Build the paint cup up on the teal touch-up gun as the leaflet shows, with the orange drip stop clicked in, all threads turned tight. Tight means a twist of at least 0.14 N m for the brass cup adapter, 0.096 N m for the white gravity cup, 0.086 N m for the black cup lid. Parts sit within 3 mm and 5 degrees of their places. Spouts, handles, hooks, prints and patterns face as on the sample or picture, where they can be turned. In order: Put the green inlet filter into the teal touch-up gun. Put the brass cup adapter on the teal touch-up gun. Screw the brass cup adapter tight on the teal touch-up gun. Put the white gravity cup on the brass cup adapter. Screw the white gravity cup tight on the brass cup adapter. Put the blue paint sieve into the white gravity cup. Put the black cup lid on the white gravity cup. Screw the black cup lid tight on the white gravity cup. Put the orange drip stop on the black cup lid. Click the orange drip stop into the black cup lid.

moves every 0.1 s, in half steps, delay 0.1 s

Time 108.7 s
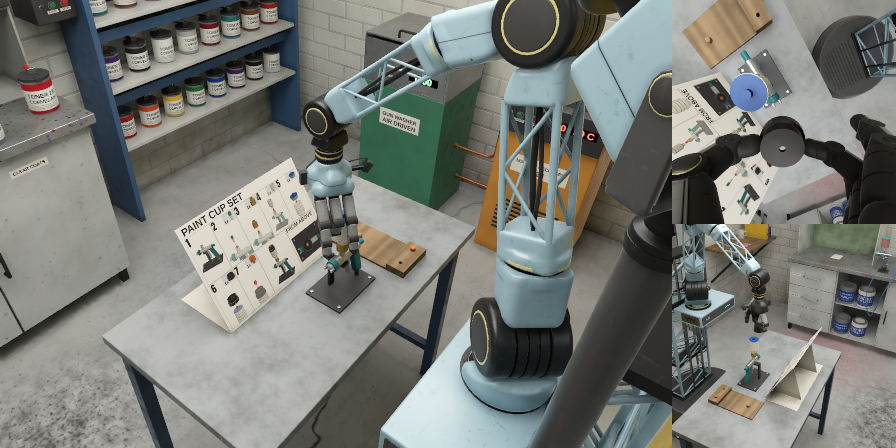C538 R499687494500600500532500405047t500461660i530595676m500532660r470595676e571553430

R536472562501476498500
R527506549501482498500
R515534531501488498500
R510546516500494500500
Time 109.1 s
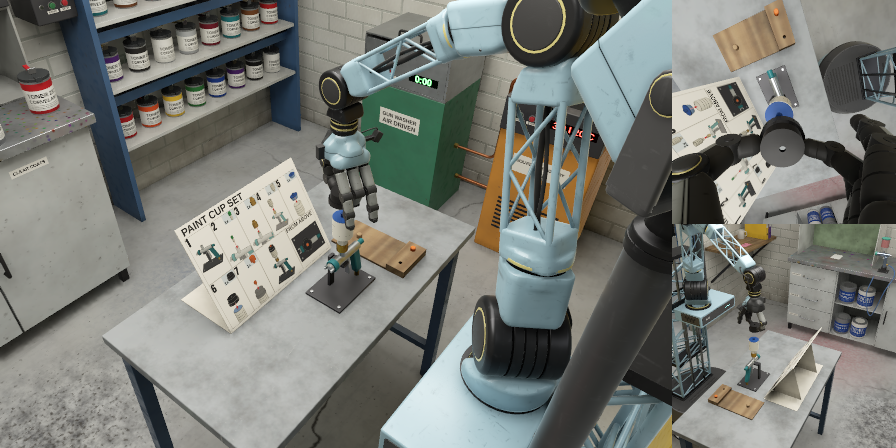C538 R506680507500600500548500412047t500461660i530595676m500532660r470595676e574553432

R503538505
R500524500
hold
hold
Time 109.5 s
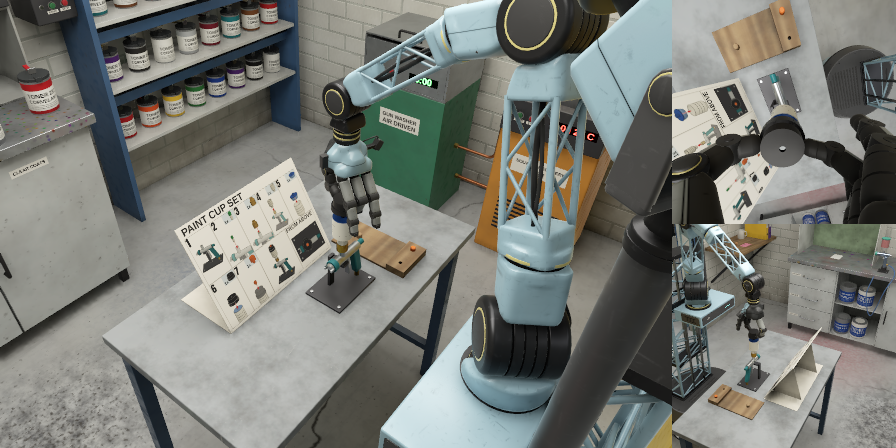C538 R508688509500600500550500413047t500461660i530595676m500532660r470595677e575555438

hold
hold
R500500500
hold
Rt500511495m500489497
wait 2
R500502500500500497500
R500504500
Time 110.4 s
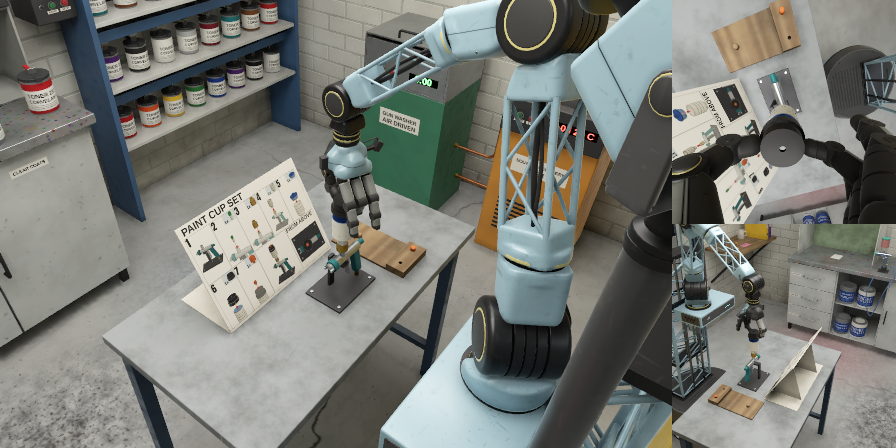C538 R508688509500600500550500413047t500461660i530595676m500532660r470595676e575555438

R500508500500500497500
R501510498
R501518498498500499500
R500524500
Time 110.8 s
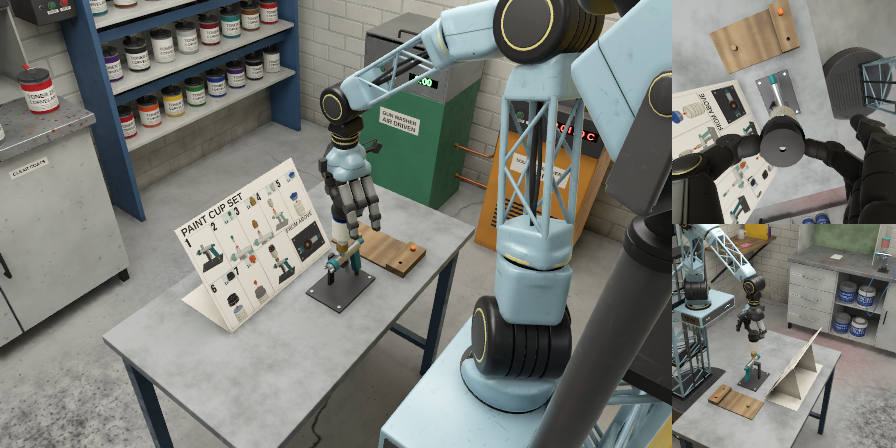C538 R508690509502600500550499413047t500461660i530595676m500532660r470595676e574556440

R502524501
R500516500
R500508500500510500500
R500504500500524500500
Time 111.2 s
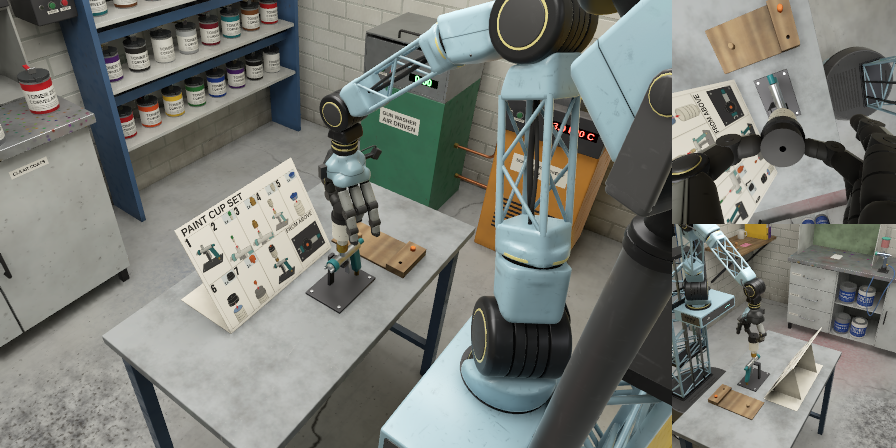C538 R508694509502600500550499413047t500461660i530595676m500532661r470595676e573557443

R500504500500540500500
R501502498500556500500
R500502500500570500500
R498502499500580500500
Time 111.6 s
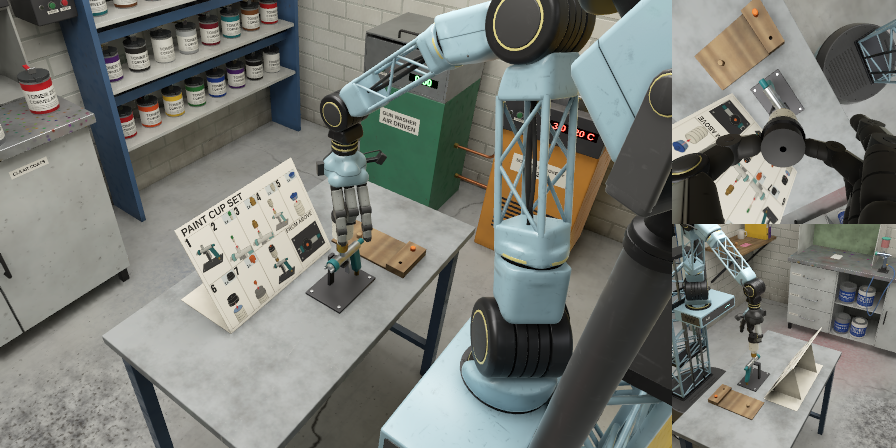C538 R508694509501600499519499402047t500462660i530595676m500532660r470595676e572557442

R498502499500584500500
R500502500500584500500
R500502500502584501500
R499502502502584501500
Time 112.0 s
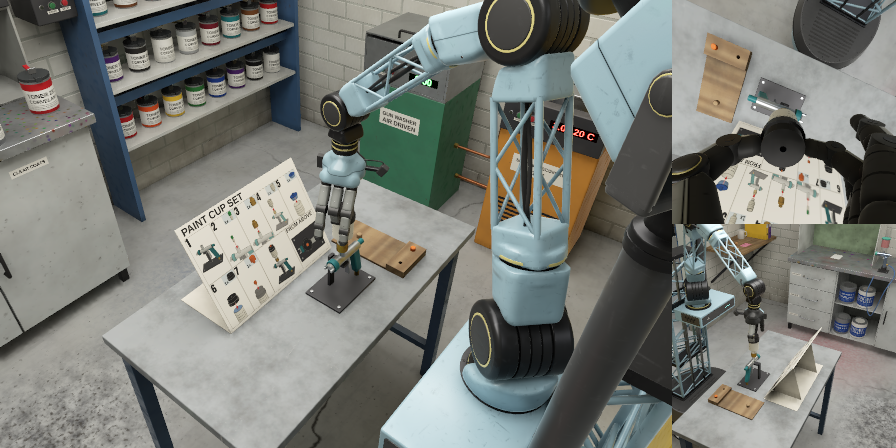C538 R507694509501600499461499408047t500462660i530595676m500532660r470595676e569556440

R499502502500586500500
R499502502500586500500
R500502500500584500500
R500502500501584498500
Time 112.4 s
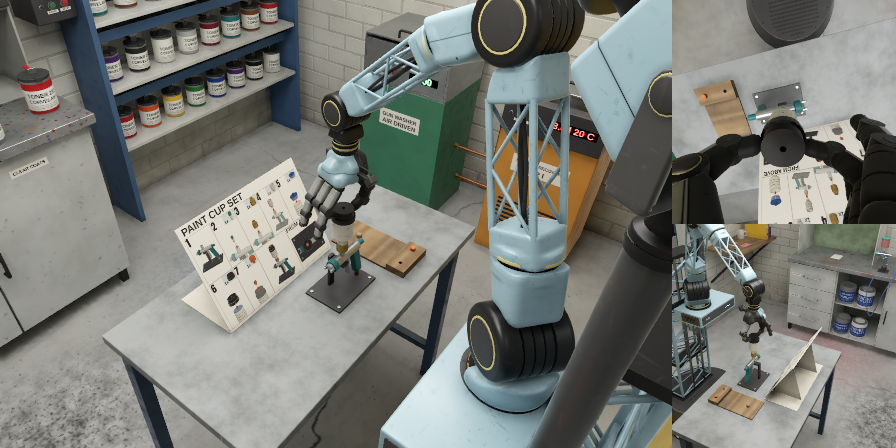C538 R507694509500600499415499448047t500462660i530595676m500532660r470595677e566556438

R499502502501584498500
R499502502500584500500
R500502500500584500500
R502502501501584498500
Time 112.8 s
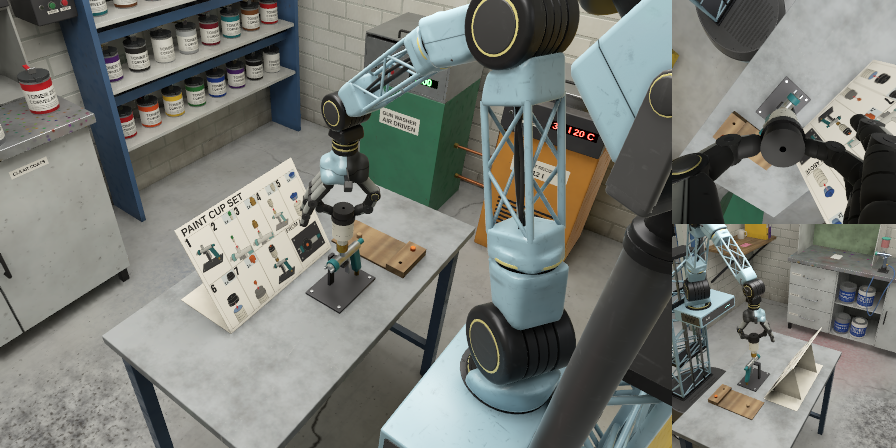C538 R507694510500600499400500506047t500462660i530595676m500532660r470595677e563555436

R500502500501584498500
R500502500500584500500
R502502501500584500500
R500502500500584500500
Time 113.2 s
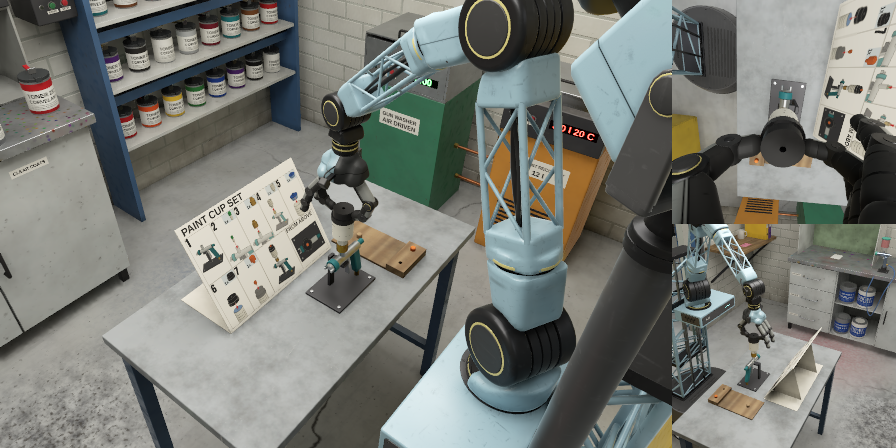C538 R507694510500600500422500562047t500462660i530595676m500532660r470595677e560555434

R500502500500584500500
R500500500500584500500
R500500500500584500500
R502502501500584500500e494500498
